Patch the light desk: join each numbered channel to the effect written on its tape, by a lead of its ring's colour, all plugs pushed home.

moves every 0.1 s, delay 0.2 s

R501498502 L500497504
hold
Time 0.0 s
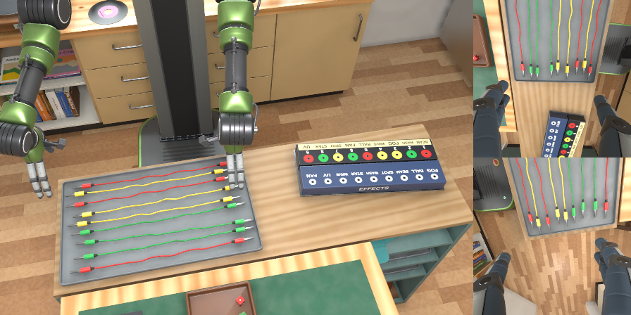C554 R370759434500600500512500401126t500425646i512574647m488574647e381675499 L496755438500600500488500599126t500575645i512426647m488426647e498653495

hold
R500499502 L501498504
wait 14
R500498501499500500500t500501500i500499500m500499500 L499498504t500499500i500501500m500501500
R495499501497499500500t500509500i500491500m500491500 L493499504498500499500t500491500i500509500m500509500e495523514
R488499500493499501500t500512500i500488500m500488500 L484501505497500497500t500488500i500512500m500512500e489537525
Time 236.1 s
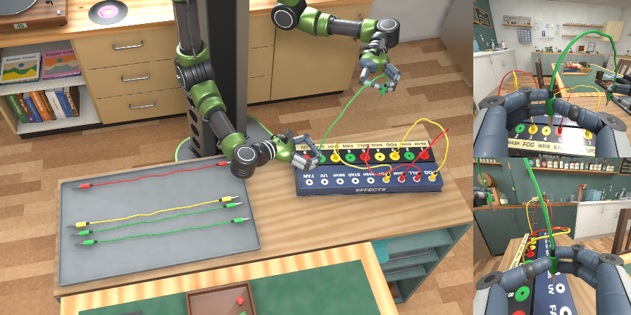C554 R560773458599514492493494400004t500491625i512511630m488512630e465752521 L608751500510509401401506491004t500508625i512488630m488487630e543751596

hold
R501506501 L503501502
R503515501499500500500 L505503501
R508527501498500501500 L511506501
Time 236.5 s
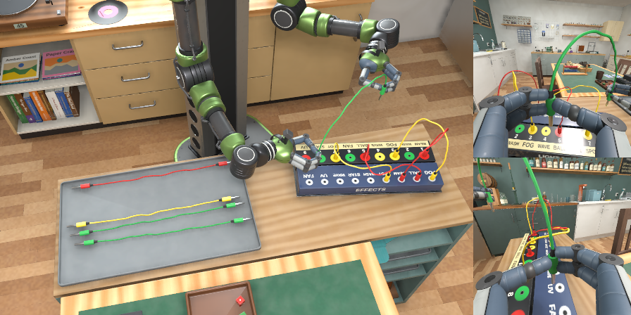C554 R560773458599514492493494400004t500491625i512511630m488512630e465752521 L608751500510509401401506491004t500508625i512488630m488487630e543751596

R515535501 L517509501501500499500
R524535501498500501500 L523512501
R532530499 L526513502
R539520499 L527515502
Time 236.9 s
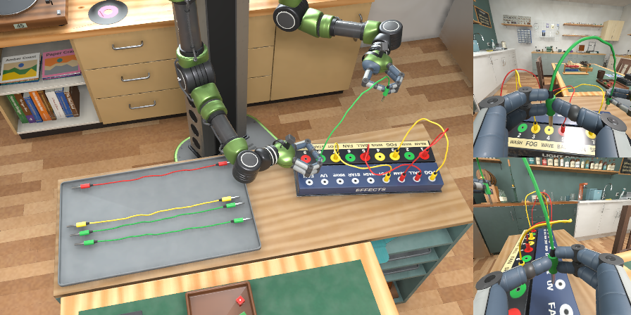C554 R562781458599514492493492401004t500491625i512511630m488512630e466752519 L611753500510510401401506491004t500508625i512488630m488487630e545752595

R543512498 L528515502501500499500
R545505498 L528515502
R546502497 L528514502
R547500497 L527514502501499499500
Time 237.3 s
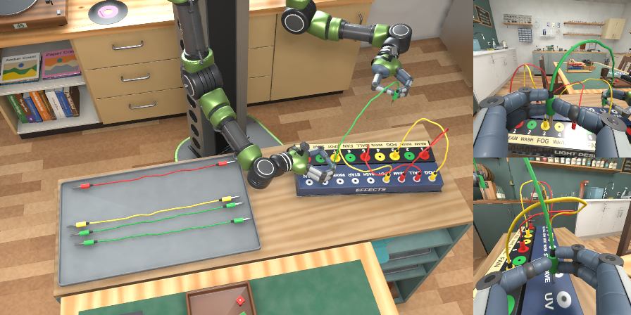C554 R574788457599514492493491401004t500491625i512511630m488512630e471751513 L620757501510510401401507491004t500508625i512488630m488487630e552752592

R547499497 L527515502
R546499497 L526514502502499499500
R544498497 L524513502
R540498498 L520510502
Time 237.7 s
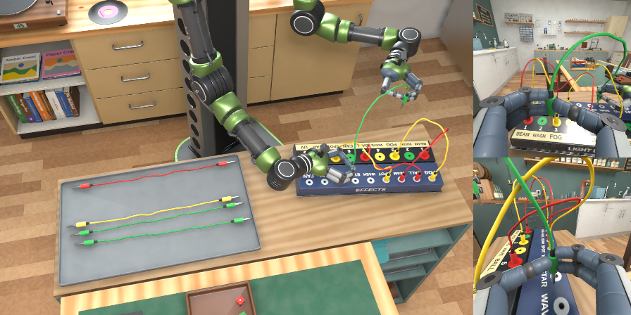C554 R589788456599514492493491401004t500491625i512511630m488512630e479749506 L629762501510511401401508491004t500508625i512488630m488487630e559751589

R535498498 L515507502
R526498499 L508504501
R517498499
R509498500 L500500500
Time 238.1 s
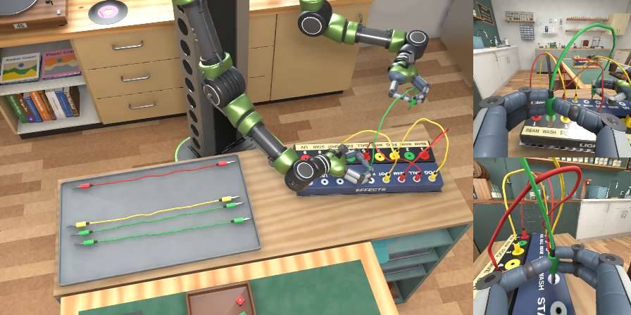C554 R601788455599514492493491401004t500491625i512511630m488512630e488745499 L635766501511512401401508490004t500508625i512488630m488487630e565751587

hold
R501499500
hold
hold
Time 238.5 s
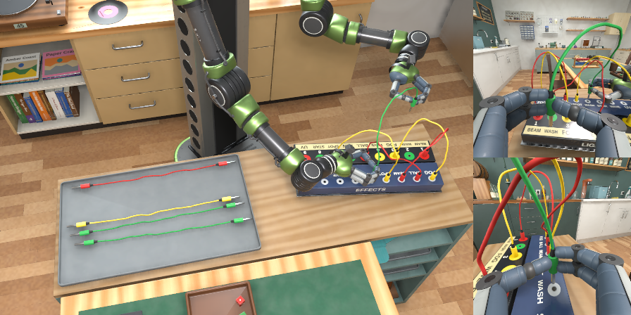C554 R605788455599514492493491401004t500491625i512511630m488512630e492743497 L636766501511512401401508490004t500508625i512488630m488487630e566750587

hold
hold
hold
R498499500
R497499499 L498499500
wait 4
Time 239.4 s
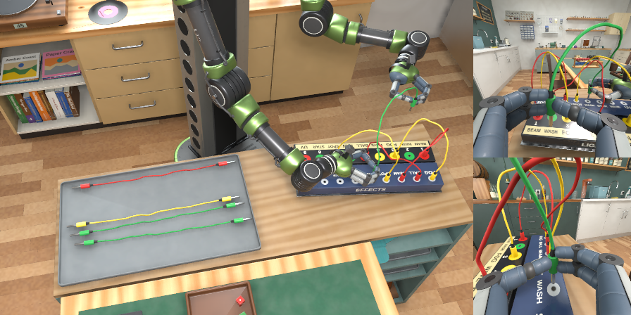C554 R605788455599515492493491401004t500491625i512511630m488512630e492743497 L635766501511512401401508490004t500508625i512488630m488487630e566750587

R499500500
R499502501
R498505501
R498507501
R498508500
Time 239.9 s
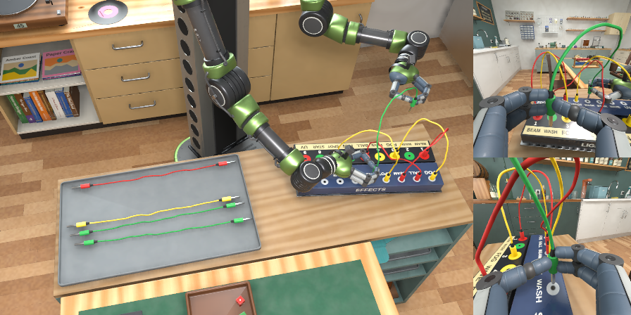C554 R604788455599514492493491401004t500491625i512511630m488512630e492743497 L635766501511512401401508490004t500508625i512488630m488487630e566750587

R499507500
R499506500
R499505501
hold
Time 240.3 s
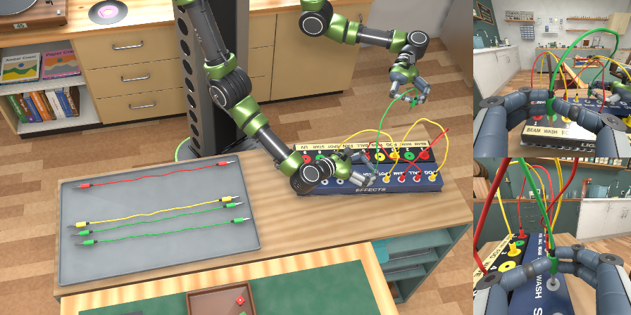C554 R604791454599514492493491401004t500491625i512511630m488512630e493743496 L635766501511512401401508490004t500508625i512488630m488487630e566750587

hold
hold
hold
hold
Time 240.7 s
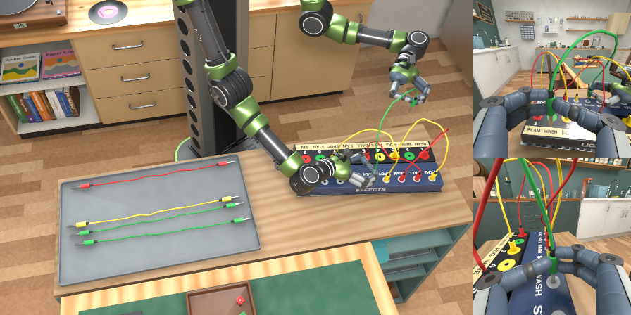C554 R604792455599514492493491401004t500491625i512511630m488512630e493742495 L635766501511512401401508490004t500508625i512488630m488487630e566750587

R499501500
R499503500
R499507500
R499510500
R499512500
R498514501
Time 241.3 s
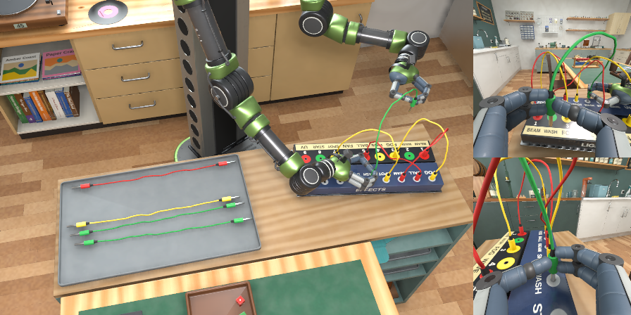C554 R604793455599514492493491401004t500491625i512511630m488512630e494742495 L635766501511512401401508490004t500508625i512488630m488487630e566750587

R498516501
R498515501
R497516502
R498513502
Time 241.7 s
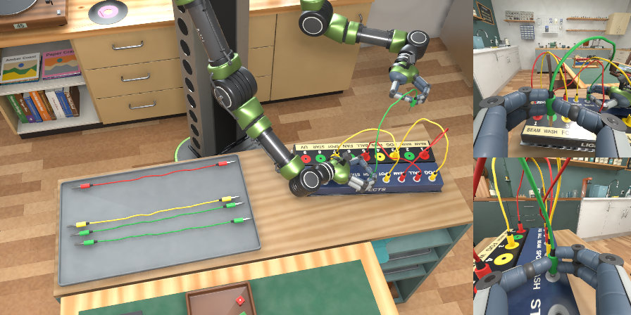C554 R604797454599514492493491401004t500491625i512511630m488512630e496740492 L635766501511512401401508490004t500508625i512488630m488487630e566750587

hold
hold
hold
hold
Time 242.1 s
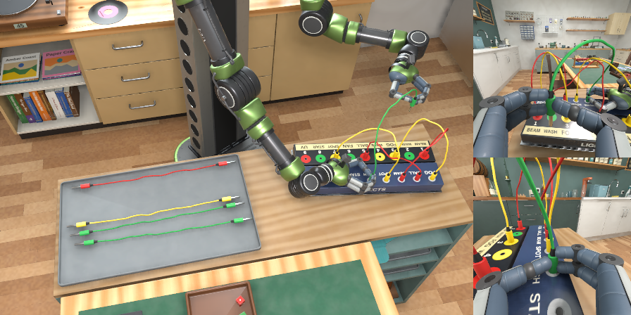C554 R604799455599514492493491401004t500491625i512511630m488512630e499738490 L635766501511512401401508490004t500508625i512488630m488487630e566750587

hold
R498504501t500513491i500486491m500486491
R498501501501499501500t500504498i500494496m500494496
R498499501t500493504i500504500m500503500
R499497501501500500500t500489505i500508501m500507501
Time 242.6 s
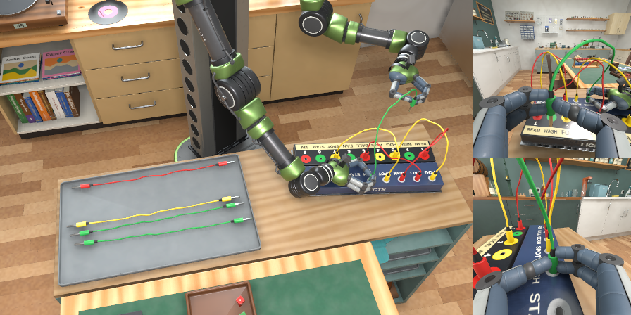C554 R604799454599514492493491401004t500491625i512511630m488512630e499738490 L635766501511512401401508490004t500508625i512488630m488487630e566750587

R499497501t500488505i500508501m500508501
Rt500491504i500507501m500506501
R495496502t500497501i500503500m500502500
R491497502t500501500i500501500
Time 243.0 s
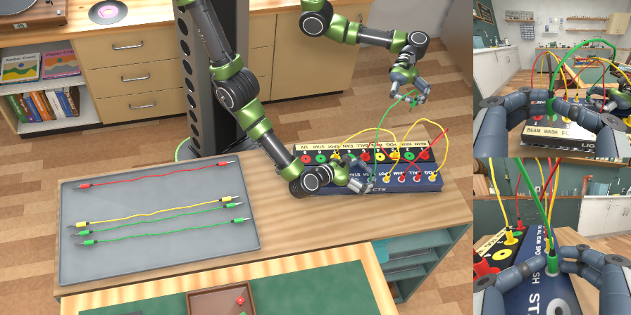C554 R604799454599515492493492401021t500480629i512518631m488518631e498739491 L636766501511512401401508490004t500508625i512488630m488487630e566751587

R483496502i500499500
R475495502
R465493503
R457491504 L499500500
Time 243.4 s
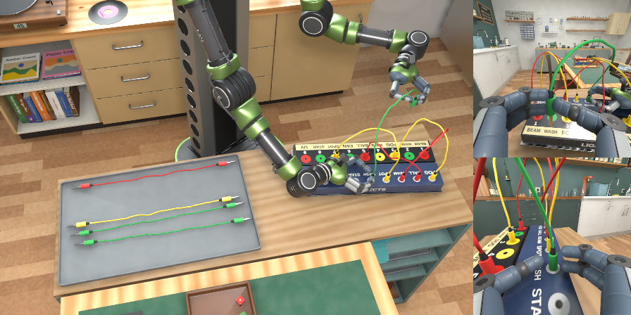C554 R602798455599515492493492401023t500480630i512520631m488519631e495740493 L635766501511512401401508490004t500508625i512488630m488487630e566751587

R449488504 L499503496
R444485505 L500508490
R443481505499501500500 L501517479
R443478506499502500500 L502525470
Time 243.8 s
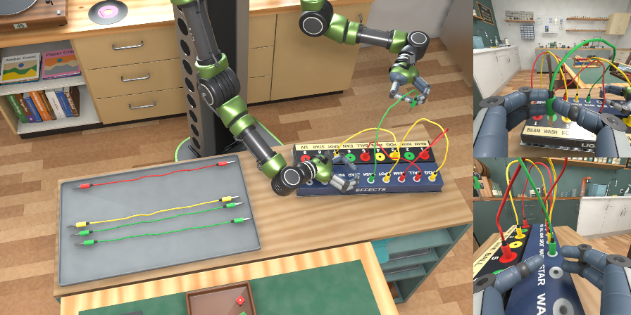C554 R589795456599515492493492401022t500480630i512519631m488519631e484746501 L635766501511512401401508490004t500508625i512488630m488487630e566750587

R447471506500505500500 L502532462
R451464506500508499500 L502536458
R456459505500511499500 L502535459
R461457505500512499500 L502533463
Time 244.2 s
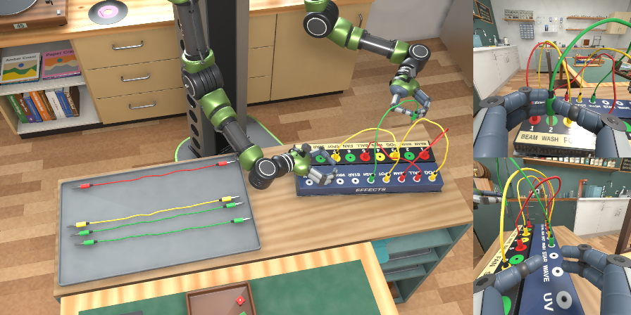C554 R572788457598515489490491401022t500480630i512519631m488519631e472751512 L636774492510512401401508490004t500508625i512488630m488487630e570750584

R469463504500510499500 L501528470
R478471504500508499500 L501523476
R487482502 L501517483
R493491501 L501512488
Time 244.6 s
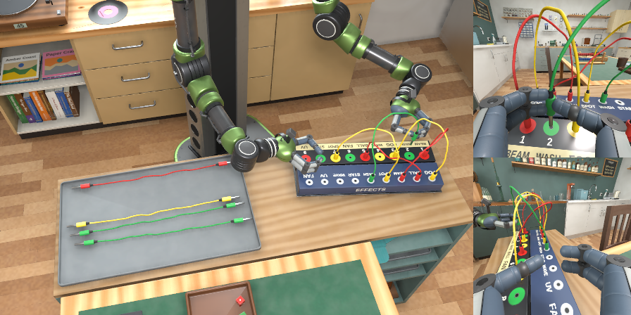C554 R560776458596515478479492403022t500480630i512519631m488519631e462752527 L637784480511512401401508490004t500508625i512488630m488487630e577747578

hold
hold
hold
hold
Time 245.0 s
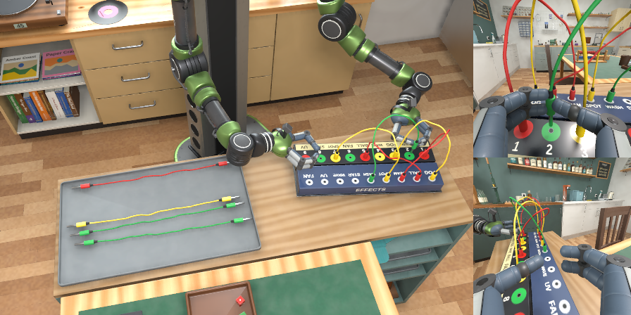C554 R558773458596515475476492403022t500480630i512519631m488519631e460752531 L638788476511512401401508490004t500508625i512488630m488487630e581745574

hold
L499501500
L499503500
L499505500499500499500
L499507500
L499508500
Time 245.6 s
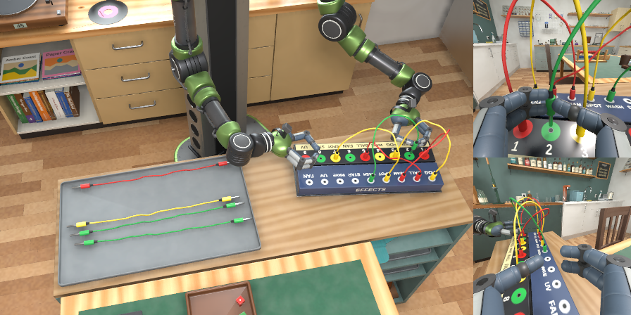C554 R558773458596514475476492403022t500480630i512519631m488519631e460752531 L637789476511512401401508490004t500508625i512488630m488487630e582745574

L499508500
L499507500
L499505501
L499503501
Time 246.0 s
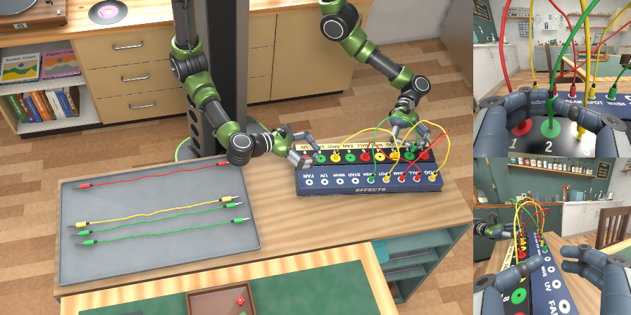C554 R558773458596514475476492403022t500480630i512519631m488519631e460752531 L637791476511511401401509490004t500508625i512488630m488487630e583744573

hold
hold
hold
hold
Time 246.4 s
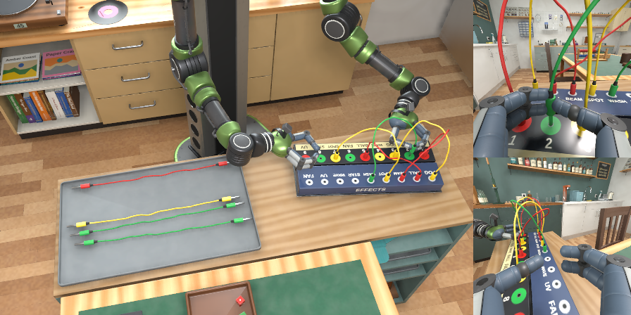C554 R558773458596514475476492403022t500480630i512519631m488519631e460752531 L637793476511511401401509490004t500508625i512487630m488487630e584744572

L499501500
L499504500
L499508500
L499510500
L499512501
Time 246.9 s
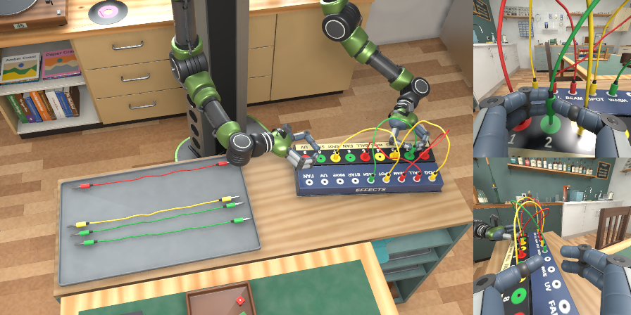C554 R558773458596514475476492403022t500480630i512519631m488519631e460752531 L637793476511511401401509490004t500508625i512487630m488487630e584743572

L498514501
L498515501
L497516501
L497517502
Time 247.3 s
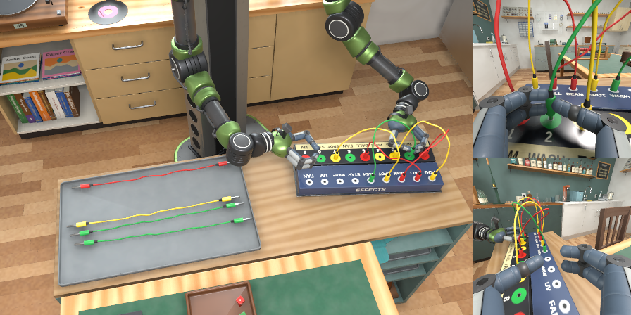C554 R558773458596514475476492403022t500480630i512519631m488519631e460752531 L637796476511511401401509490004t500508625i512487630m488487630e587742571

L497514501
hold
hold
hold
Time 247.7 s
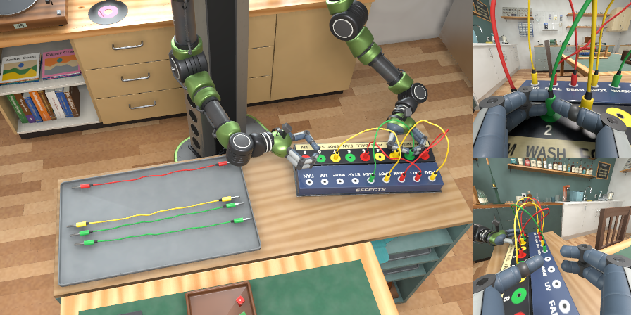C554 R558773458596514475476492403022t500480630i512519631m488519631e460751530 L637799476511510401401510490004t500508625i512487630m488487630e589740569

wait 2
L498506501t500491495i500509496m500509496
L499503501t500500499i500501500m500501500
L499501500t500502500i500499500m500499500
L500499499t500503500i500498500m500498500
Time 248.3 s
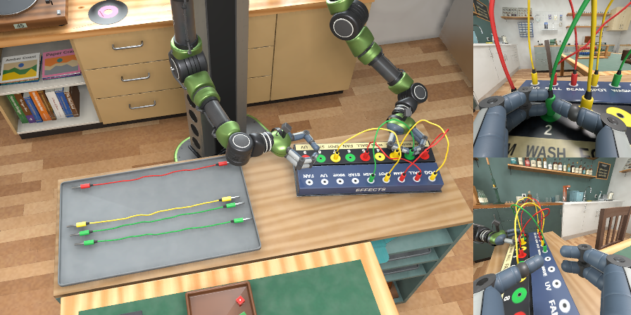C554 R558773458596514475476492403022t500480630i512519631m488519631e461752530 L637799476511510401401510490004t500508625i512487630m488487630e590740569

Lt500503500i500497499m500497499
L499498500t500506502i500496500m500495500
L499497504t500509503i500496499m500494500
L498497509t500510504i500497500m500496500
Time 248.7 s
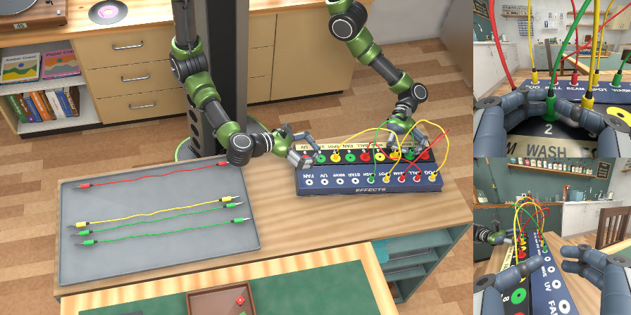C554 R558773458596514475476492403022t500480630i512519631m488519631e461752530 L637799476511512401401509490010t500511625i512484631m488485630e589741569

L497496519t500505502i500499500m500498500
L496495528m500501500
L495491539m500501500
L495487547
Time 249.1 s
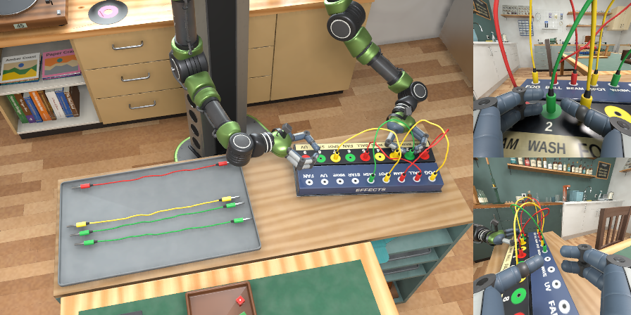C554 R558773458596514475476492403022t500480630i512519631m488519631e460752531 L637799478511511401401509490023t500521629i512481630m488480630e587742571

L494480552
L494471554
L494461551t500500501
L494453546
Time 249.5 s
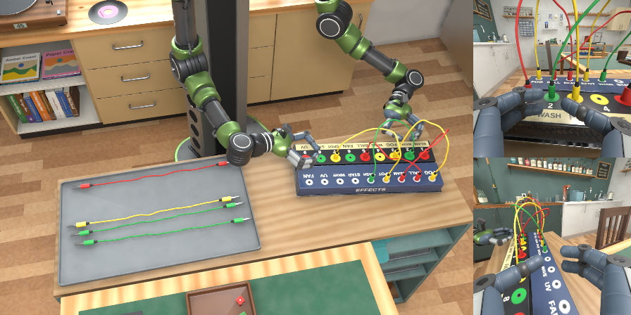C554 R558773458596514475476492403022t500480630i512519631m488519631e460752531 L636795491511512401401509490023t500520629i512481631m488481630e578747580

L495445537
L496440528
L497435517
L498432509
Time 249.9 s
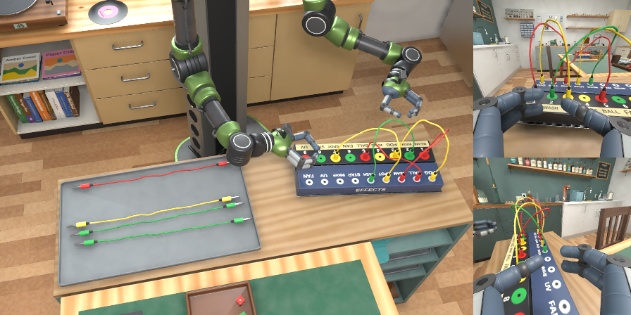C554 R558773458596514475476492403022t500480630i512519631m488519631e460752531 L635783505511512401401509490023t500521630i512481631m488481630e567750587

L498429504
L498429502
L498430501
L499434501
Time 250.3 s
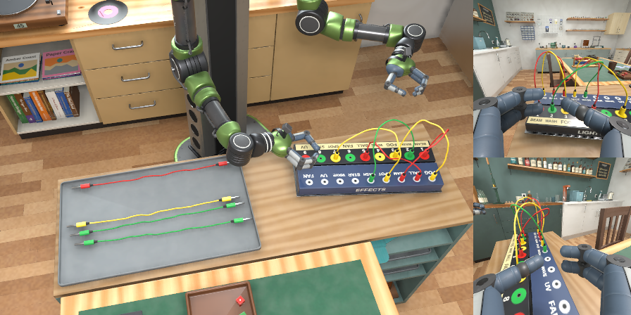C554 R558773458596514475476492403022t500480630i512519631m488519631e460752531 L634763510511512401401509490023t500521630i512481631m488481630e562751589

L499446500
L499460500
L499475500
hold
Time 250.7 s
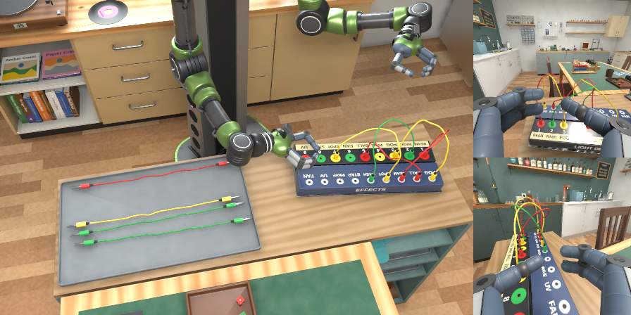C554 R558773458596514475476492403022t500480630i512519631m488519631e460752531 L634743510511512401401509490023t500521630i512481631m488481630e564751589

hold
L499498501
hold
hold
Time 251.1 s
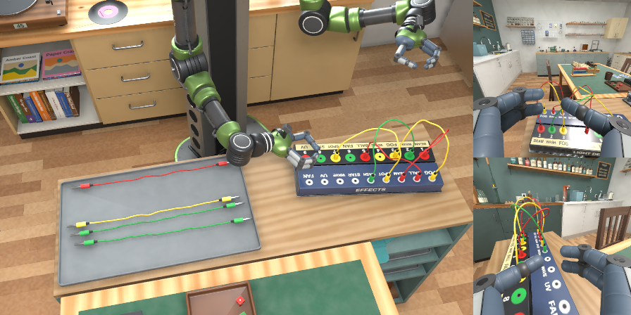C554 R558773458596514475476492403022t500480630i512519631m488519631e460752531 L634736510511512401401509490023t500521630i512481631m488481630e565751588

B500499497
B501497487
B501494472
B502491457
B502488445
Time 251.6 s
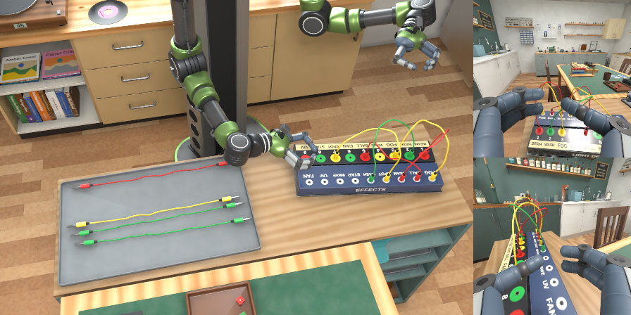C554 R555773456595514473474491404022t500480630i512519631m488519631e460752531 L633736506508511401401509493023t500521630i512481631m488481630e565751587

B502485436
B502484428
B503483424
B503483423
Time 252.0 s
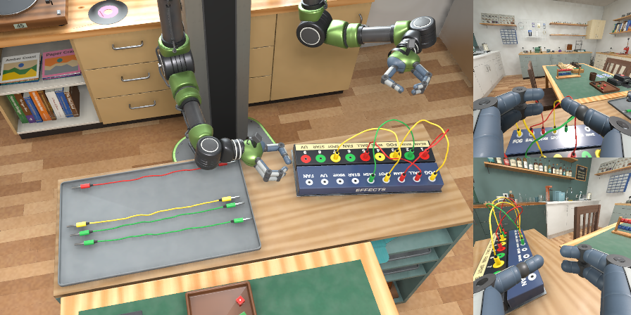C554 R531773444589515458459492409022t500480630i512519631m488519631e450752533 L616737481492511401401509509023t500521630i512481631m488481630e563751573

B502484425
B502485430
B502487438
B502489449
